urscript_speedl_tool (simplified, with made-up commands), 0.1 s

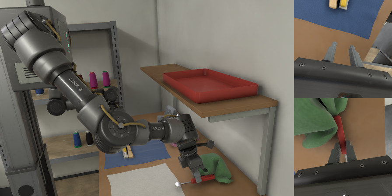R 159 556 699, 25 97 5, 22 0 -98, 17. L -218 525 1145, 0 100 0, -98 0 -21, 35. Base. Camera 592, -2 30 95, 100 7 0

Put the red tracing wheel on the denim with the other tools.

right: speedl(in_tool([-0.005, -0.016, -0.009, 0.00, 0.00, 0.00]), a=5)
right: rq_move(226)
left: speedl(in_tool([0.000, 0.000, 0.000, 0.00, 0.00, 0.00]), a=5)
left: rq_move(173)
set_base([0.000, 0.000, 0.00])
